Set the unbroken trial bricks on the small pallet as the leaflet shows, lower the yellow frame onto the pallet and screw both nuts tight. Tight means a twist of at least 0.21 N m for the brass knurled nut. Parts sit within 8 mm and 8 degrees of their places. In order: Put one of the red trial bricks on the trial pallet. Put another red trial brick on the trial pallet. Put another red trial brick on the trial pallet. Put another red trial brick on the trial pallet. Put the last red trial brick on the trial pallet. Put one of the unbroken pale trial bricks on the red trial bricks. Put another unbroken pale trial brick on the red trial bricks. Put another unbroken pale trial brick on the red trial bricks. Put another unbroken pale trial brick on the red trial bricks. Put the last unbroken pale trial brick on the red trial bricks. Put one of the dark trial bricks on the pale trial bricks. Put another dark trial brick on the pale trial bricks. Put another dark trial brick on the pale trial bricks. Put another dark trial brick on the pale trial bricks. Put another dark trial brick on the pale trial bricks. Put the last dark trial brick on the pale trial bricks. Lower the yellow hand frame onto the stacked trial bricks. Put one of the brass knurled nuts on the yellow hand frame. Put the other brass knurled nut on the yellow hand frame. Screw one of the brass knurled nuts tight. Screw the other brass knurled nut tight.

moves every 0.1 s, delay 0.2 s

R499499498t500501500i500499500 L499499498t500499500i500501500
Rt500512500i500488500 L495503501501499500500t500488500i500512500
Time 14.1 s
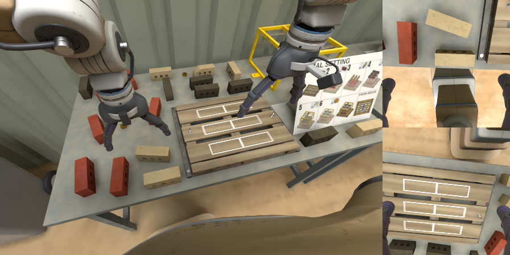C552 R546568320500600500405500469126t500426646i500574647e597486300 L466586308500600500595500531126t500575646i500426647e424500276

L489508506502498500500
Rt500510499i500490499 L480517513503495501500t500489500i500511500
R499498499t500507499i500490499 L471526520504493502500t500493500i500511500
Rt500506500i500489500 L464533525505492502500t500494500i500511500
Rt500506500i500488500 L459536529506491502500t500495500i500511500
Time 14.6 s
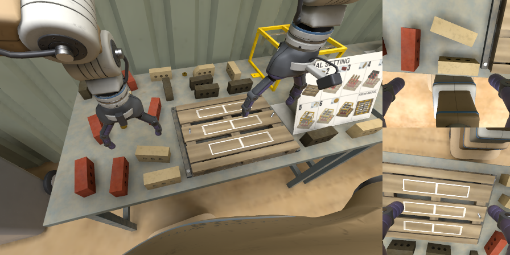C552 R546569320500600500405500469106t500438646i500561647e596486300 L460592312499600502593500535106t500561646i500439647e422503277

Rt500506500i500488500 L458537530506490502500t500494500i500511500
Rt500507500i500488500 L458538530506490503500t500493500i500511500
Rt500508500i500488500 L460537528506490503500t500492500i500511500
Rt500508500i500495500 L462535527507491503500t500492500i500511500
Rt500508500i500495500 L468528523506492503500t500492500i500505500
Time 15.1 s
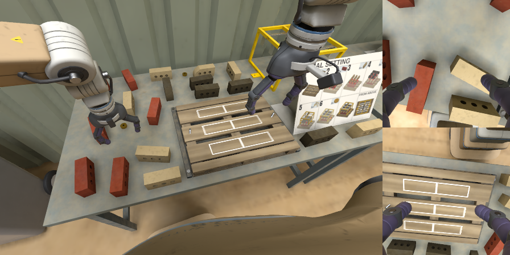C552 R546568320500600500405500469077t500449646i500543647e597486300 L440611328494599510586501550078t500551646i500456647e416515280

Rt500508500i500496500 L476520517504495503500t500492500i500505500
Rt500508500 L486511509503497502500t500493500
Rt500504500 L494504503t500500499
Rt500501500 Lt500491499i500516497
Rt500506499i500490498 Lt500495500i500501500
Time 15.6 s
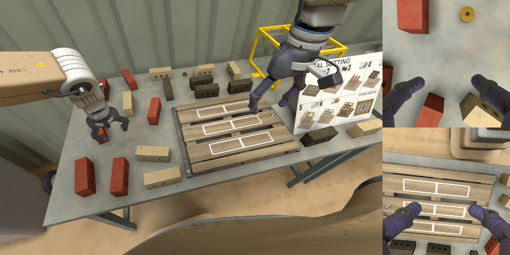C552 R546568320500600500405500469058t500461646i500536647e597486300 L428623337488598515581501559058t500539646i500465647e416526282

Rt500501500i500499500 Lt500489499i500512498
Rt500507500i500492499 Lt500501500i500493501
Rt500500501i500505501 Lt500502500
R499498497 L499498497
R499497496 L499497497i500496500
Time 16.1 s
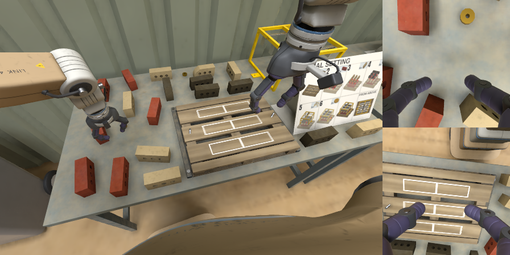C552 R546568320500600500405500469047t500467646i500530646e597486300 L428623337488598515581500559044t500533646i500472646e416527282

hold
R499498498
hold
B501501500
B505507498
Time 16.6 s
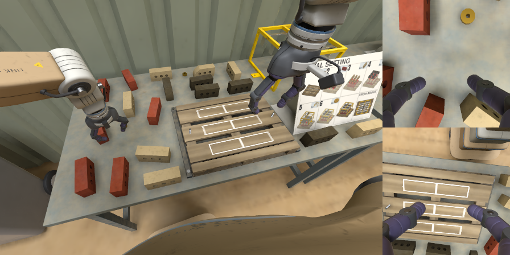C552 R546568320500600500405500469053t500465646i500535647e597486300 L428622337488598516581500559052t500535646i500466647e415526282

B513517494
B522529490
L496501499500500499500 B529540487
B534547486
B537549485
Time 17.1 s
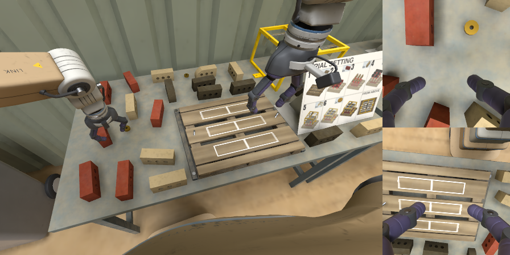C552 R545568320500600500405500469053t500465646i500535647e596486300 L426622337488598516581500559052t500535646i500466647e415527282

B535547485
B529540487
B524532490
B514518494
hold
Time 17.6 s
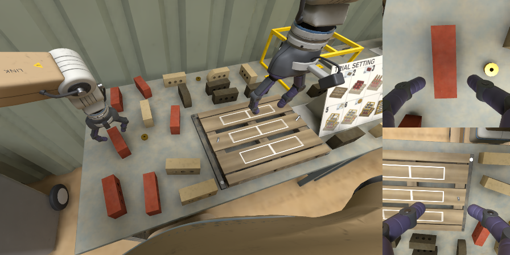C552 R547568319500600500405500469053t500465646i500535647e600486299 L428623336489598515581500559052t500535646i500466647e418526281

hold
hold
L499499499
hold
hold
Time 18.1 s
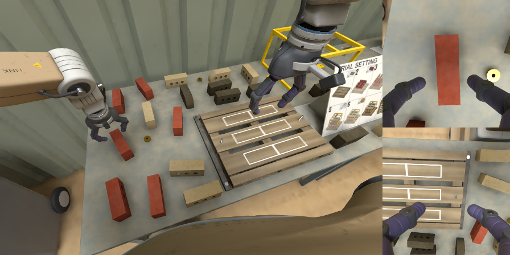C552 R546568320500600500405500469053t500465646i500535647e597486300 L428622337488598516581500559052t500535646i500466647e414526282

hold
hold
hold
hold
R492504495
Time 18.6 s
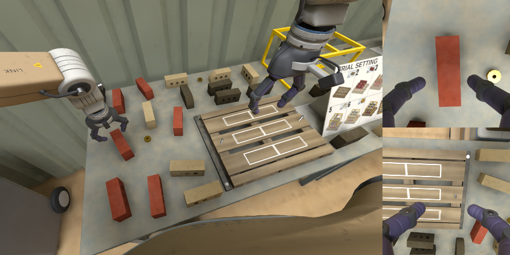C552 R546568320500600500405500469053t500465646i500535647e597486300 L428622337489598516581500559052t500535646i500466647e415526282

R483510491500500501500
R470519486500501502500
R461525483499501503500
R454530480499501503500
R452532479499501504500e453509523
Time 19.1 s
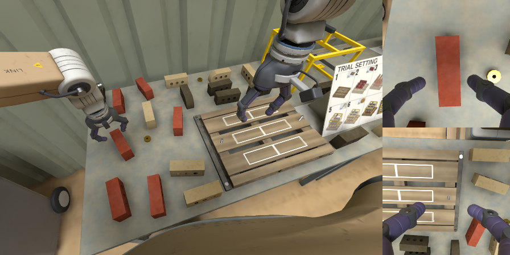C552 R538574316499600500405498470053t500465646i500535647e592487303 L428622337489598516581500559052t500535646i500466647e415526282

R451533477499501504500e449512521
R450534476499501504500e445517519
R450533477499501504500e445522516
R450533478499501505500e446524511
R450534478500502505500
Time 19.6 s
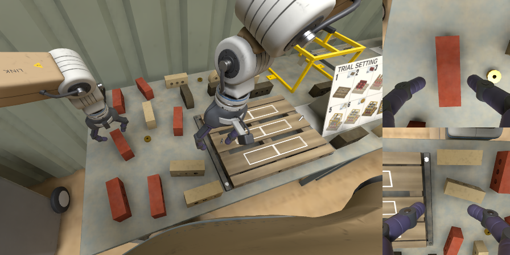C552 R514591306494600498404494471053t500465646i500535647e567492314 L428622337489598516581500559052t500535646i500466647e415526282

R450534478500502505500
R450534478500501504500
R451534478500501504500
R454532479500501504500e456532490
R457530481500501504500e462531488
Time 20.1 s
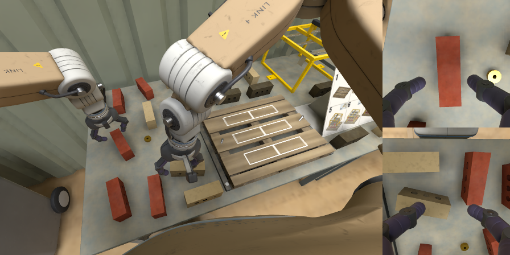C552 R488609295489599496404488474053t500465646i500535647e539506317 L428622337489598516581500559052t500535646i500466647e416526282

R467522486500501504500e473523489
R477515490
R489507495
R497502498
hold
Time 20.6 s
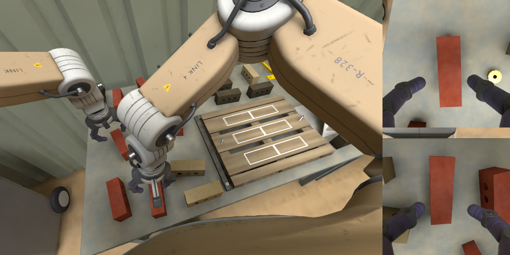C552 R471621287484599496405484475053t500465646i500535647e522519311 L428622337489598516581500559052t500535646i500466647e416526282

hold
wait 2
R502499500
R503499501
hold
hold
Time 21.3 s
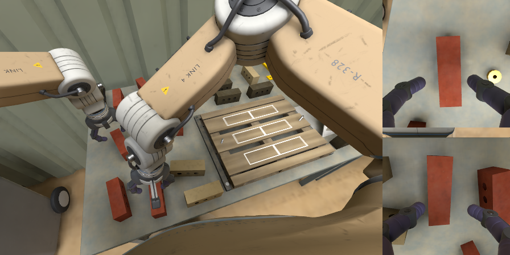C552 R471622288484599496405483475053t500465646i500535647e521520310 L428622337489598516581500559052t500535646i500466647e416526282

hold
R501508498e501512504
R502518498e502524507
R502529498e502537508
R502533499e503542506 Le503502501
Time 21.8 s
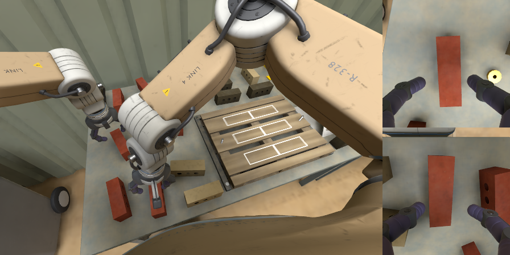C552 R471624288484599496405483475053t500465646i500535647e521521311 L428622337489598516581500559052t500535646i500466647e416526282

R501528499500500501500e503536504
R501518499t500507500i500494500e503523502
R501509499t500513500i500488500e502512501
R501503499t500513500i500488500
Rt500503500i500493500
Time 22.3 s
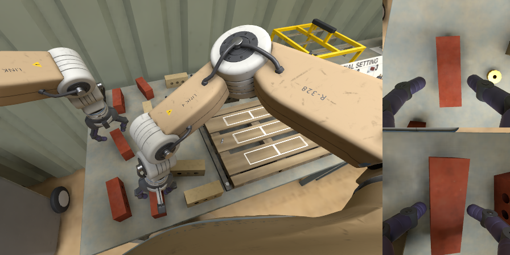C552 R471637287483598495405482475047t500469647i500533647e522538313 L428622337489598516581500559052t500535646i500466647e416526282

R500499499500500500500t500509496i500489496
Rt500521491i500471488
Rt500532485i500457477
Rt500531485i500457477
R501496499t500532485i500456476
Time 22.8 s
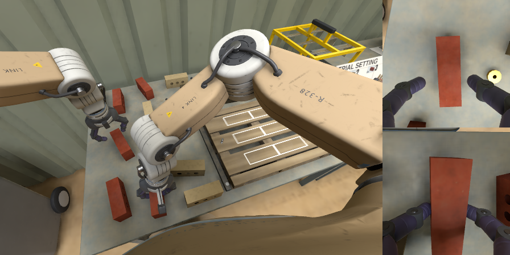C552 R471638287483598495405483475034t500475646i500526646e522539313 L428622337489598516581500559052t500535646i500466647e416526282

R501488499
R502477500500499500500
R506463502500497500500
R512451506500496500500
R523452512500492500500
R534459518500487500500
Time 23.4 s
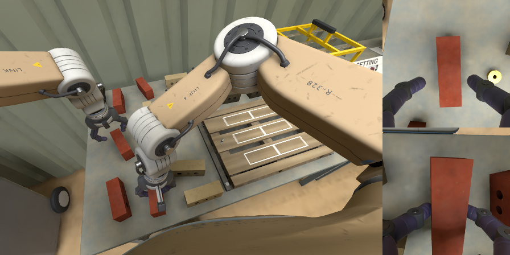C552 R472630288483598495405483473034t500476645i500526646e524533315 L428622337489598516581500559052t500535646i500466647e416526282

R543472524500484500500e547474518
R550481528500481500500e552480516
R553489529499480499500e555487514
R554493530499479499500e557493511
R554494530500479499500e555493506
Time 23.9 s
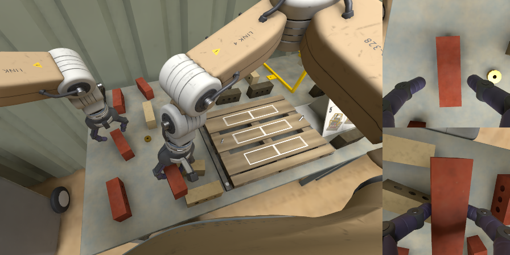C552 R489613298484598492414482453034t500476645i500526646e543519323 L428622337489598516581500559052t500535646i500466647e416526282

R552495529500480499500e550493501
R551495529500480499500e548493498
R552494529500480500500e544494494
R552494529500479500500e541494492
R551494529500480499500
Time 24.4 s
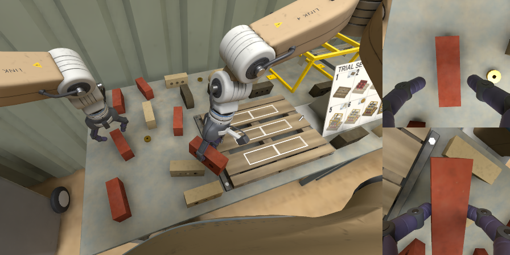C552 R515611313488598487436482425034t500476645i500526646e571515325 L428622337489598516581500559052t500535646i500466647e415526282

R551494529501480499500e532503492
R551494529501480499500e529509493
R552494529500479499500e525508493
R552494528500479499500e517502493
R552494529501479499500e511498494
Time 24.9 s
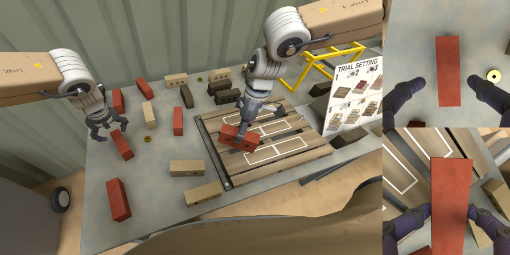C552 R542610329493598483466482408034t500476645i500526646e591515321 L428622337489598516581500559052t500535646i500466647e415526282

R551494529501480499500e506496496
R551494529501479499500e501496498
R551493530501479499500e497496500
R551493529501480499500e494500503
R547493527501481499500e492503505
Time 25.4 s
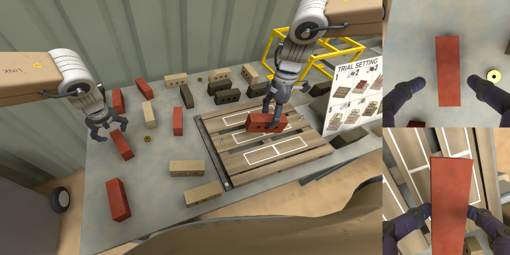C552 R568608344499598482501482402034t500476645i500526646e598515317 L428622337489598516581500559052t500535646i500466647e415526282

R537494520501485499500
R526495514501489498500
R512495507
R503496502501498499500
hold
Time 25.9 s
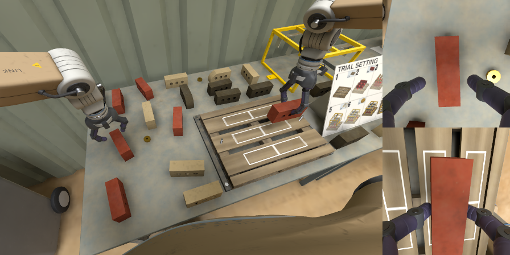C552 R590606356504598482529482406034t500476645i500526646e596515318 L427622336489598516581500559052t500535646i500466647e414526282

R499497498501500499500
hold
R499497498
hold
hold
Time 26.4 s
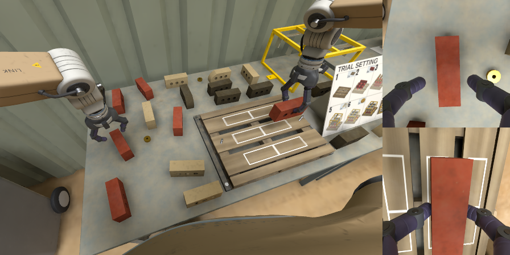C552 R591606357506598483531483406034t500476645i500526646e596515318 L428622336489598516581500559052t500535646i500466647e415526282

R499497497
R498497496
hold
R498497497
hold
hold
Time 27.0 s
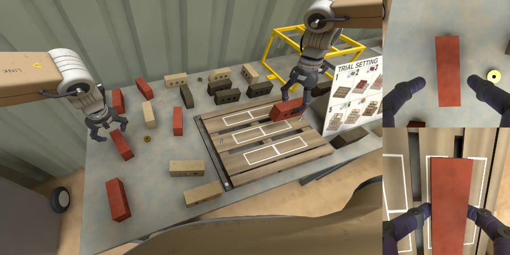C552 R590606357506598484531483406034t500476645i500526646e596515318 L428622336489598516581500559052t500535646i500466647e415526282

R499505498 L500506502500498500500
R500514498e497516506 L501516505500497500500
R500526497 L501529503e513532504
R500532498500500501500 L500535500e510535502
R499530498e497526506 L499530498
R499524498 L499520497t500494500i500506500
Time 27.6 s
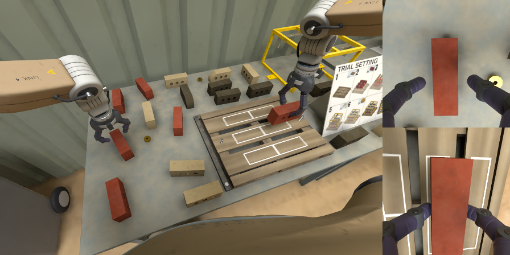C552 R590613357506598483531482406034t500476645i500526646e597520319 L428629338488598515579500561052t500535646i500466647e418532283

R499517497 L499509497t500488500i500512500
R499511497t500524491i500464484 L499503498t500488500i500512500
R499505498t500508498i500487497 Lt500497499i500506499
R500501498t500499500i500501500 L500499498t500490496i500519493
Rt500497500i500503500 Lt500478491i500536484
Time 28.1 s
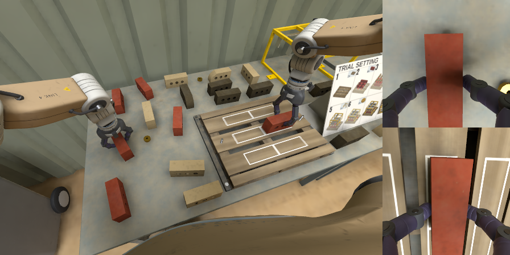C552 R590625356505598483531482407034t500476645i500526646e596529321 L428638338488598515579500561037t500526646i500472647e420540283

R499497498t500495500i500504500 Lt500471487i500543477
R498488499t500491500i500507500 Li500542478
R495477500500498499500 L500496498t500470486i500544477
R485464502502493498500i500503500 L500488496
R474455505504488496500t500499500 L501476494500503500500
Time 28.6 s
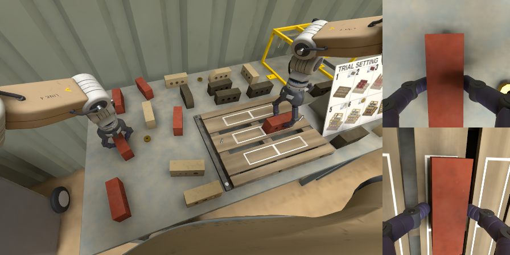C552 R590625357505599483531483406045t500470646i500531647e597528321 L428639338488598515579500561033t500524645i500474646e420541283

R465449509505483495500 L505463486500512500500
R461449511505481495500 L509455477500521500500
R463451514506480495500 L513456471500526500500
R470452518507480496500e465469501 L515461469500529499500
R483452527507480497500 L516467468499530499500
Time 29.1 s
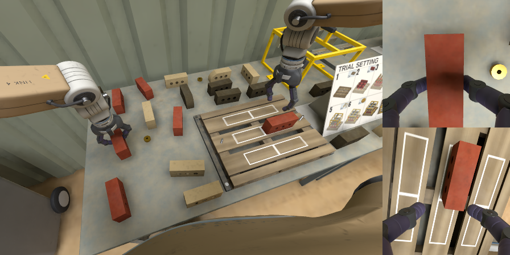C552 R578603361514599492550487415053t500465646i500535647e590515321 L430626334490598517588500548033t500524645i500475646e413529281

R494451534507480497500 L516469469499530500500
R501453536507481497500 L515472469499530500500
R503455536508482497500 L516472469499531500500
R502464528507486498500 L515473469499530500500
R501475518505490499500 L514474471499528500500
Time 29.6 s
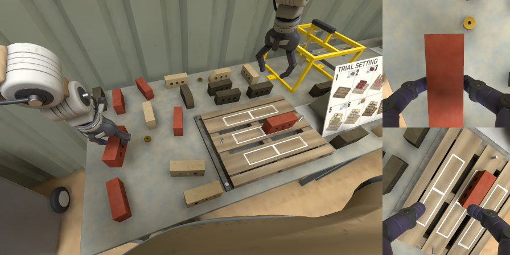C552 R570580377519598510576492436053t500465646i500535647e576502319 L439610319500598520600500499033t500524645i500475646e403513275

R500486509 L512478476499523500500
L508484483499516500500
L504491491499508500500
hold
R500499498 L500498498
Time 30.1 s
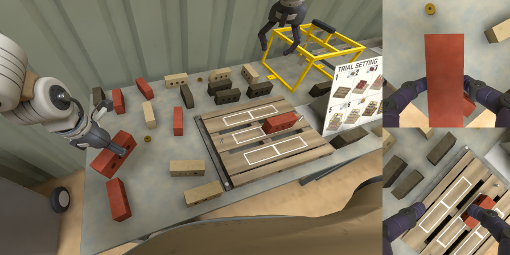C552 R571569387518596519585495448053t500465646i500535647e570500319 L445600307508598518590500457033t500524645i500475646e400504269

hold
hold
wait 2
R500499496
R501500496
hold
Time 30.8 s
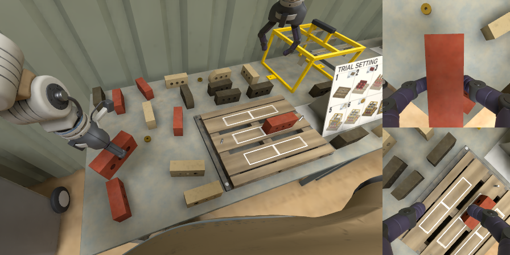C552 R571569387518596519585495447053t500465646i500535647e570500319 L446599306508598517589500455033t500524645i500475646e400503269

R500499497
hold
hold
B501499497
B503496490
B505492478
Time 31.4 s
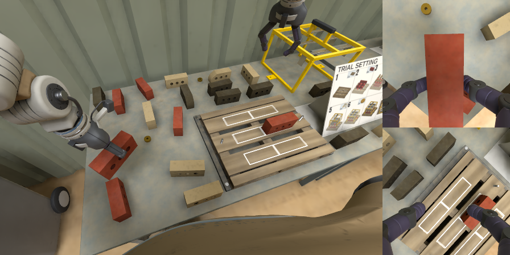C552 R571569387518596519585495447053t500465646i500535647e570500319 L446599306508598517589500455033t500524645i500475646e400503269

B508487466
B511483454
B513479444
B515475435
B516472428
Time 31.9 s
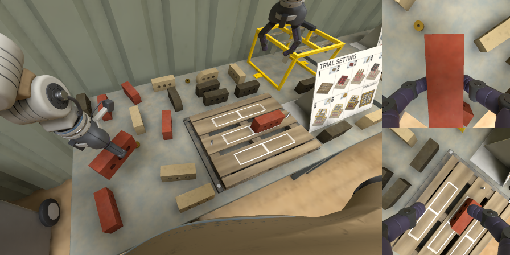C552 R571569387519596520585494447053t500465646i500535647e571500320 L446599306509598517589500455033t500524645i500475646e400504269

B517470423
B518468419
B518467417
B518467416
B518469419
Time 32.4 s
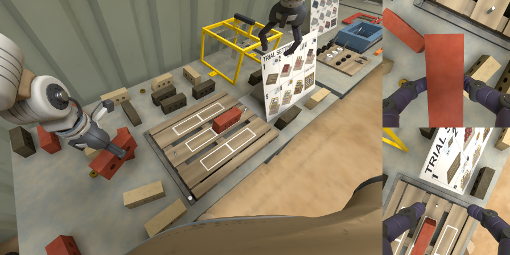C552 R571569387518596520585495447053t500465646i500535647e571500319 L446599306508598517589500455033t500524645i500475646e400503269

B517470423
B516473430
B515475436
B512479446
B510483457
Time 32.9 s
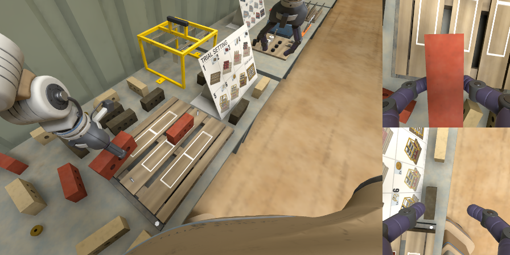C553 R571569386518596520585495447053t500465646i500535647e571499318 L446599306508598517589500455033t500524645i500475646e399503268

B507488468
B505492479
hold
hold
hold
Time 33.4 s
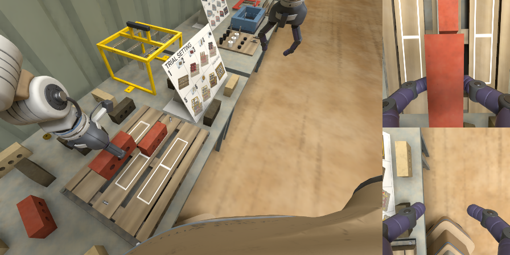C553 R571569386518596520585495447053t500465646i500535647e570499318 L445599306508598517589500455033t500524645i500475646e399503268

hold
hold
hold
hold
hold
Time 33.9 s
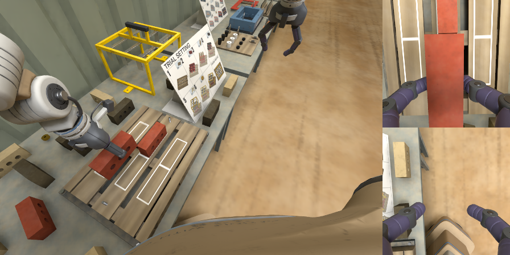C552 R571569387518596519585495447053t500465646i500535647e570500319 L446599306508598517589500455033t500524645i500475646e400503269

L500505498
L501512499
L501516499500501500500
L501514499
L501509499
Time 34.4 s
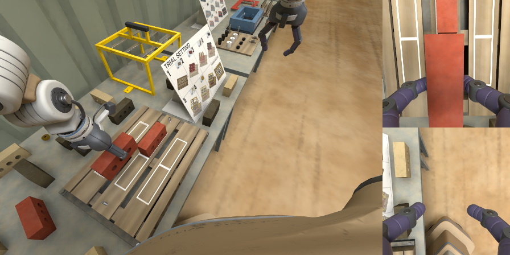C552 R571569387518596519585495447053t500465646i500535647e570500319 L446602306508598517589500455033t500524645i500475646e400505270

hold
hold
hold
L500505498
L500514499
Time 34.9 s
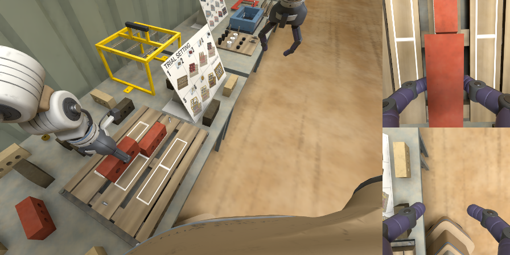C552 R571569387518596519585495447053t500465646i500535647e570500319 L447607307509598517589500454033t500524645i500475646e400509272

L499526499501501499500
L499532499
L499531498
L500524498
L500517498
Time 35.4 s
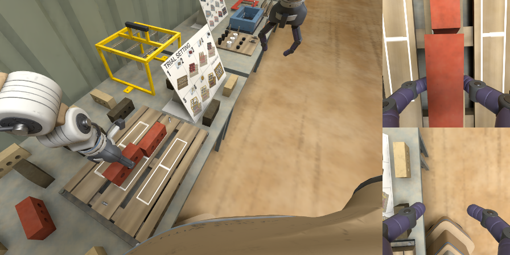C552 R571569387518596519585495447053t500465646i500535647e570500319 L447619307510598517588500453033t500524645i500475646e400516274

L500512498t500477491i500535485
L500506498t500492498i500513497
L500501498t500501500i500499500
Lt500503500i500497500
L499497499t500504500i500495500
